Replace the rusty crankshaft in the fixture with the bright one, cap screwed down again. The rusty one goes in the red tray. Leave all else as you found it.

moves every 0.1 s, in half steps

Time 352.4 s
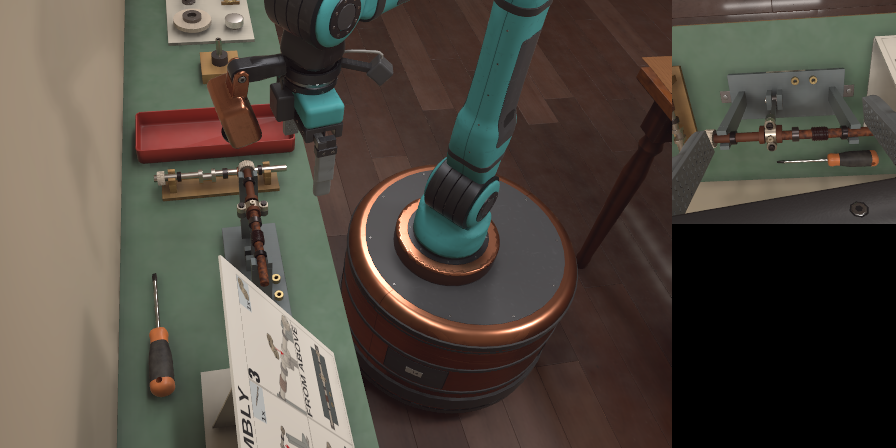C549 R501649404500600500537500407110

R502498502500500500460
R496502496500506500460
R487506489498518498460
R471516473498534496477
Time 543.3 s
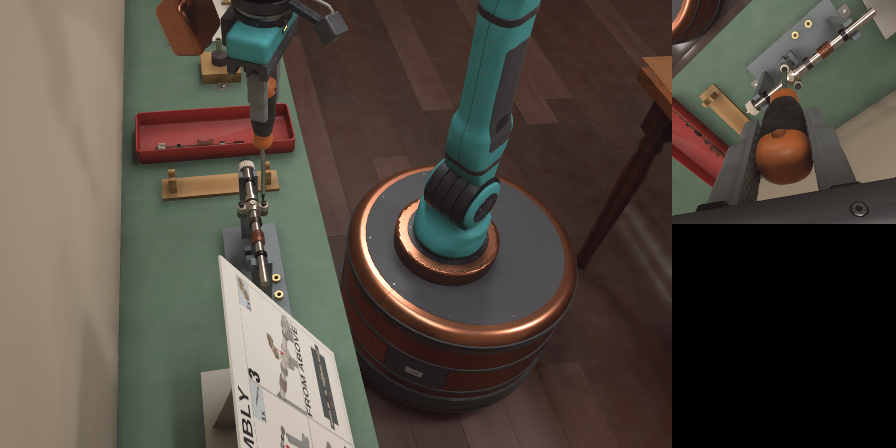C549 R488630406500600500484500401031

R500496508498362500500
R500496508498362500500
R498498506500364500500
R498498506500364500500
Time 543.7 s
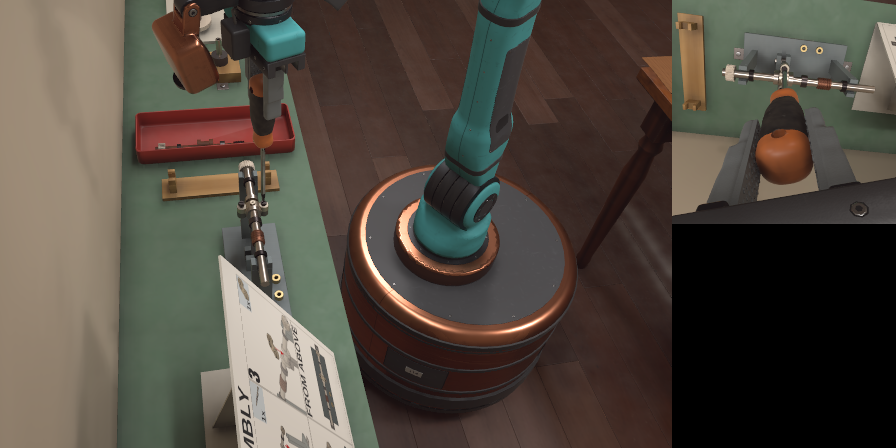C549 R488630406500600500553500415031

R498498504500364500500
R498496504498362500500
R498496504498362500500
R498496504498362500500
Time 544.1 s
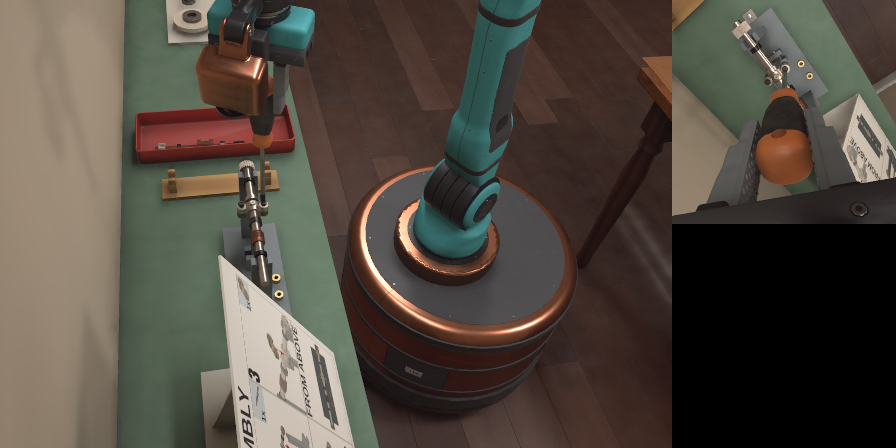C549 R487630407500600500599500490031

R498498502500362500500
R498498500500374498500
R498500500500406498500
R498502502500444500500
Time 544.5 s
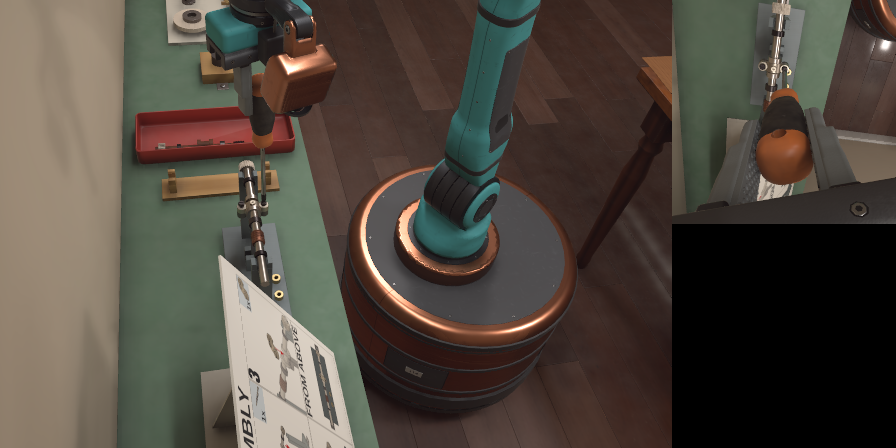C549 R487630407501600500580500560031

R500504504500474500500
R502506504
hold
hold
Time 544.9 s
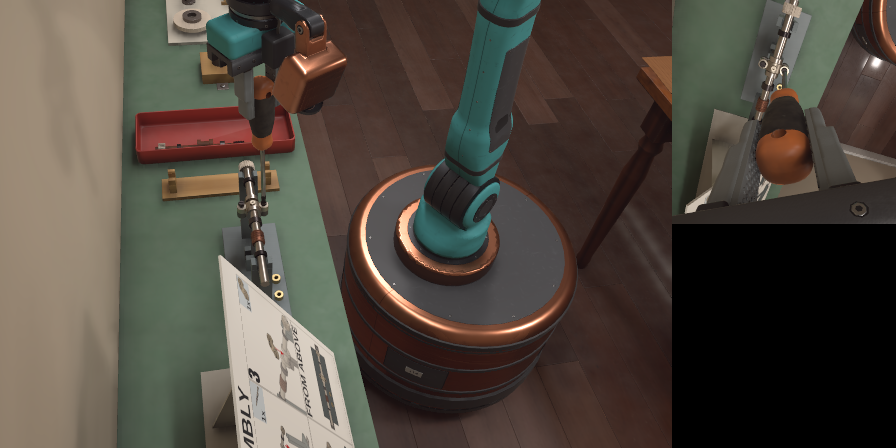C549 R487631407500600500573500569031

hold
R502500502500540500500
R504500502500582500500
R504500502500614500500
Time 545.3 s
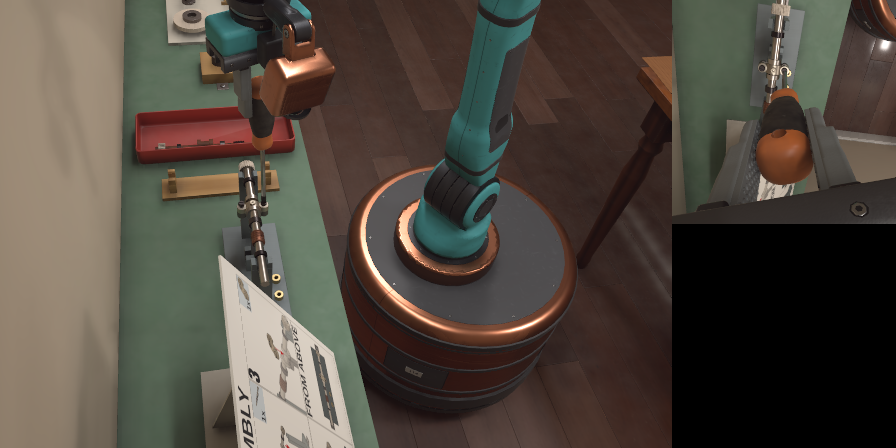C549 R487631407500600500588500547031

R504500502500620500500
R504500502500604500500
R504500502500586500500
R504500502500570502500
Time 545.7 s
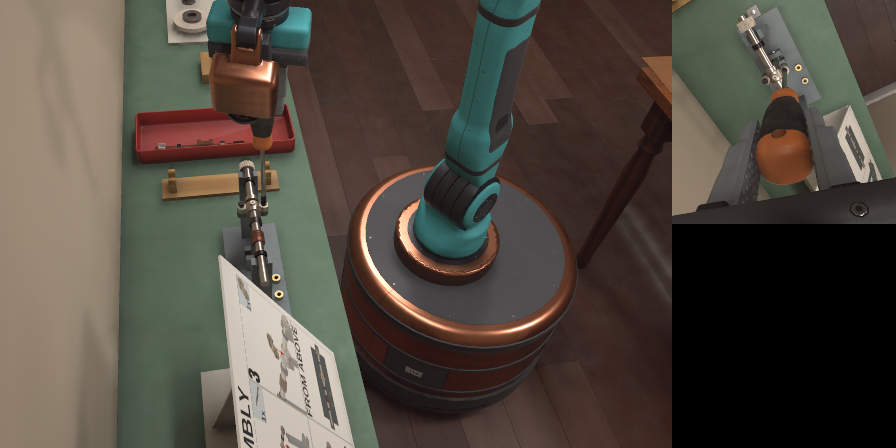C549 R487631407501600500599499489031

R504500502500564502500
R504500502500564502500
R502500502500564500500
R502500502500564500500
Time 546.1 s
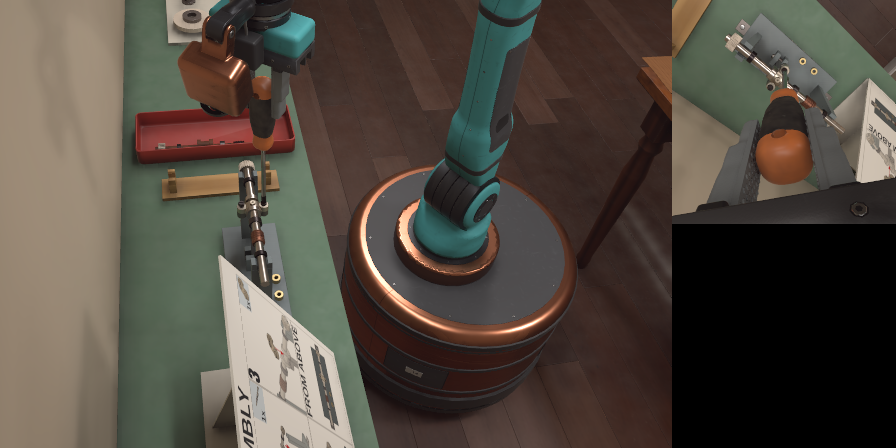C549 R488631407501600500591500458031

R502500502500564500500
R504500500500564502500
R504500500500562502500
R502500500500552502500
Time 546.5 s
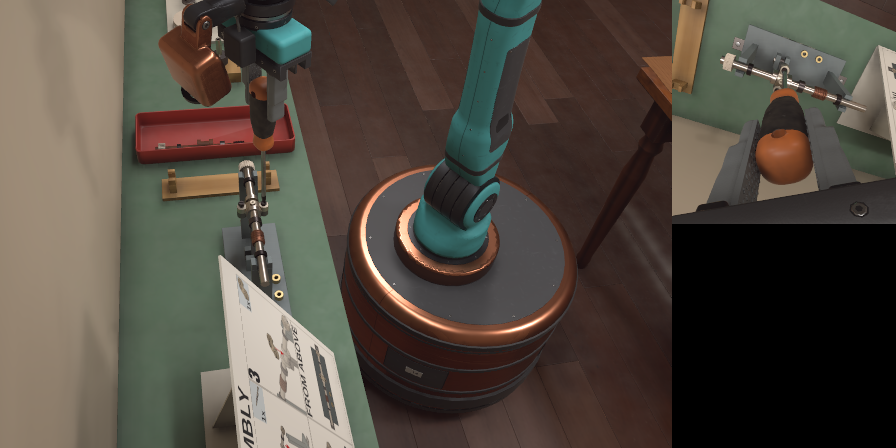C549 R488631406500600500567500426031

R500500502500538500500
R500500502500528500500
R500500502500524500500
R502496502500496500500
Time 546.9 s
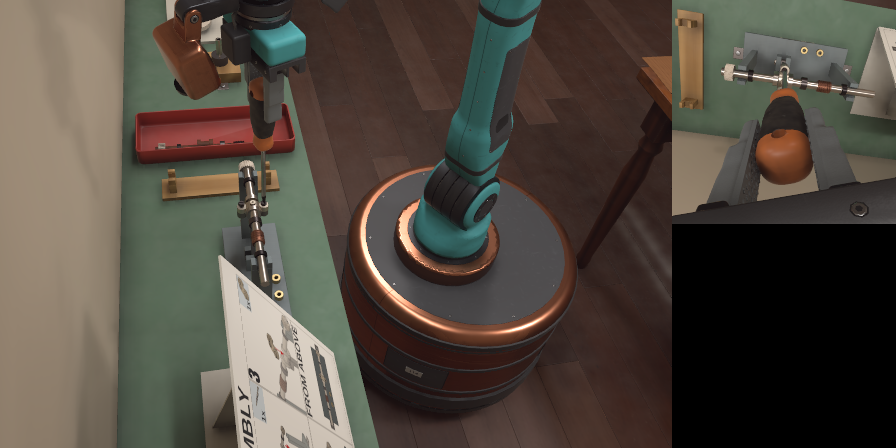C549 R488631406501600500555500416031

hold
hold
hold
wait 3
R502492504
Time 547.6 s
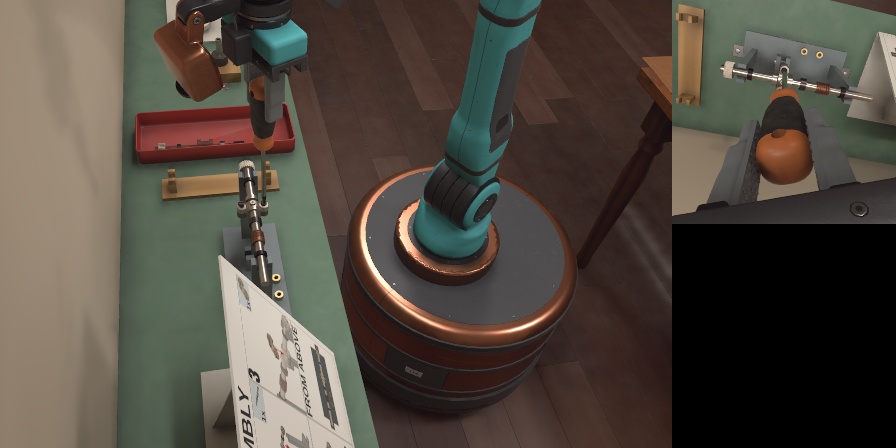C549 R488631406501600500560500420031

R500486504500496500500
R494482502500480500500
R486484501500458500500
R478490499498430500500
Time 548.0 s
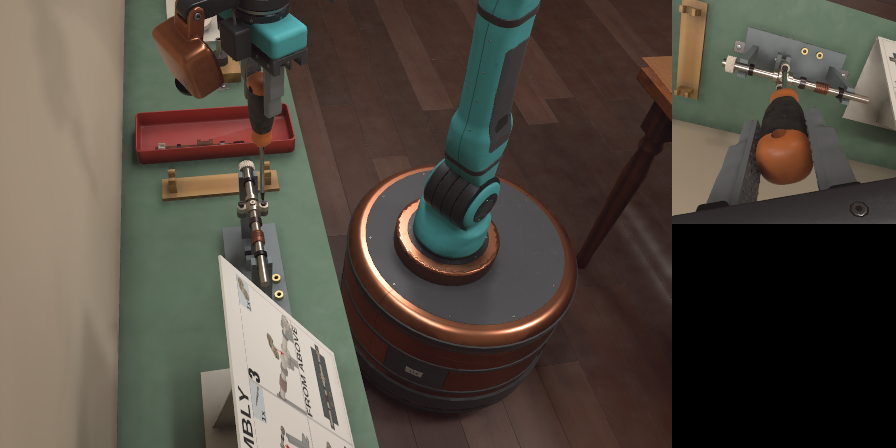C549 R487629406501600501567500426031

R472494499498412500500
R472496499498406502500
R472496499498412502500
R478496501500428502500
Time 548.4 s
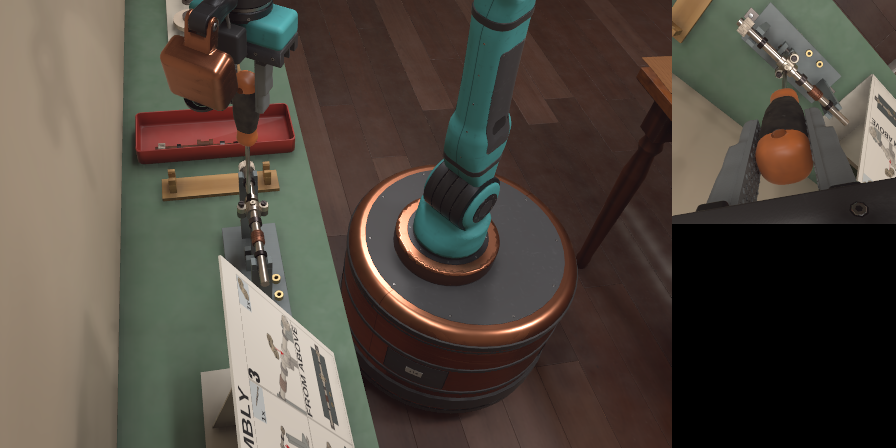C549 R482628406500600500595500469031

R482498503500446500500
R490500502500468500500
R496504502
R502506502
